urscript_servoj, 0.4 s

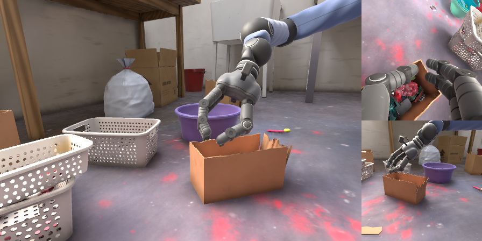R joints 62 48 -75 96 -35 -22 144, 951 -183 156, 62 39 -68, 75 -55 36, 13, tips 0 -18 176, 15 17 178, -15 17 178. Torso joints 14. Camera 1135 235 309, -23 -94 -26, -97 25 -3
servoj([1.0900, 0.8411, -1.3135, 1.6736, -0.6148, -0.3764, 2.5168])
rq_move(233)
set_thumb([0.000, -0.018, 0.176])
set_index([0.015, 0.017, 0.178])
set_middle([-0.015, 0.017, 0.178])
set_torso([0.014])

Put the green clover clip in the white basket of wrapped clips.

servoj([1.0466, 0.8229, -1.3428, 1.6249, -0.5372, -0.3645, 2.4608])
rq_move(231)
set_thumb([0.000, -0.019, 0.176])
set_middle([-0.015, 0.018, 0.178])
